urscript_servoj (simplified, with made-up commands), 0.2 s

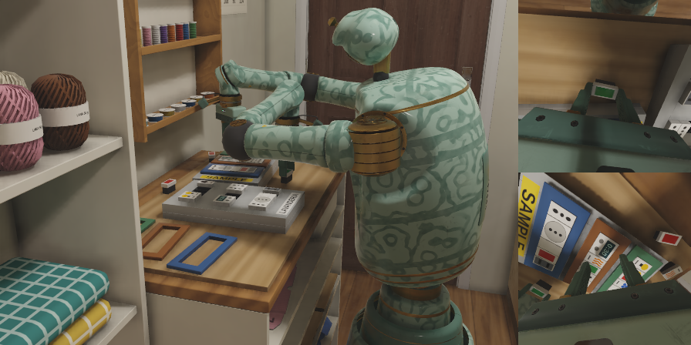R joints 105 35 -79 87 135 -126 -133, 574 -194 107, -1 0 -100, 76 -65 -1, 53. L joints 98 -9 -80 95 130 -127 -42, 378 -116 68, 0 0 -100, 17 99 0, 43. Torso joints 213. Base. Camera 4 1291 532, 29 -90 -31, -95 -31 0
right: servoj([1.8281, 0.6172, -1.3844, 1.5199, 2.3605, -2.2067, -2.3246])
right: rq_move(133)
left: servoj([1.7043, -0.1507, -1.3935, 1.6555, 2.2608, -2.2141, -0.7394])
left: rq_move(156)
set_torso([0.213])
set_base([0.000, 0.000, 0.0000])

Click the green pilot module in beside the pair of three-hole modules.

left: servoj([1.7894, -0.1430, -1.3753, 1.6492, 2.3444, -2.2119, -0.7080])
left: rq_move(179)
set_base([0.000, 0.000, 0.0001])
